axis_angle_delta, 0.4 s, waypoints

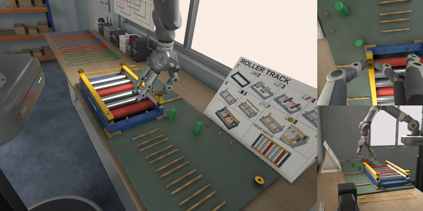R 537 253 960, 0 0 -100, -98 -19 0, 20, tips 0 -23 176, 30 105 172, 0 21 178, -30 99 175. Base. Camera 341 -391 1363, 24 78 -58, 97 -24 8

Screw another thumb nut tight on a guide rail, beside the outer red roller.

position: 0.0 0.0 -1.0; rotation: 0.74 0.39 -0.55 0.2; gripper: 0.6; thumb: 0.0 1.3 -0.5; index: 0.0 0.3 -0.3; middle: 0.0 -1.8 -0.8; ring: 0.0 0.0 0.0
base: 0.0 0.0 0.1
